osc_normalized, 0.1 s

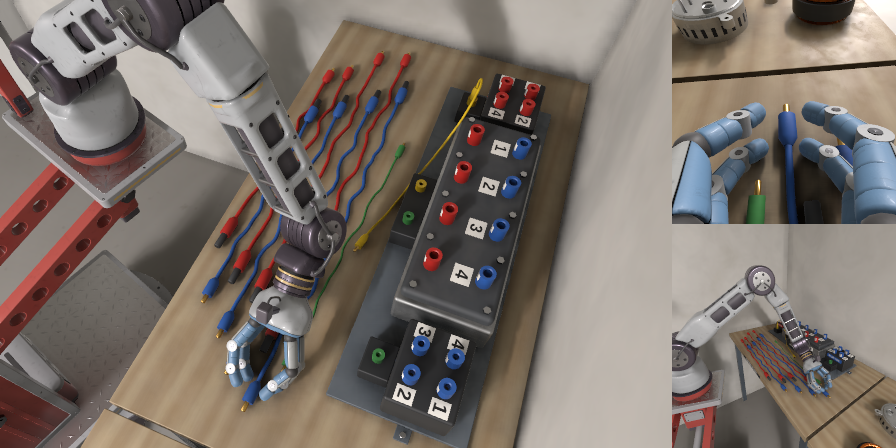R 134 -590 29, -81 -23 -54, -25 97 -2, 30, tips 18 -23 147, 18 23 147, -18 21 146, -18 -23 147. Base. Camera 30 -827 852, 41 34 -85, 64 -77 1

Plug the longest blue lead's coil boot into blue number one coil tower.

[0.000, -0.001, 0.005, 0.000, 0.000, 0.000, 0.53, 0.000, 0.000, 0.000, 0.000, 0.000, 0.000, 0.000, 0.000, 0.000, 0.000, 0.037, -0.005, 0.000, 0.000, 0.000]
